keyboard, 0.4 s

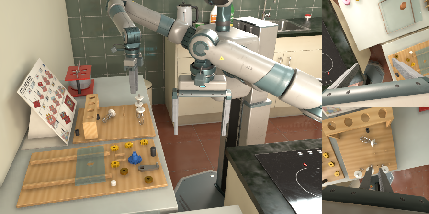R -133 591 1340, -1 100 1, 21 -1 98, 24. L 109 480 786, 0 100 0, -100 0 5, 128. Base. Camera 743, -1 46 89, 100 1 0

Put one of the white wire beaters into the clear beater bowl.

R> d16 f7 s16 q3
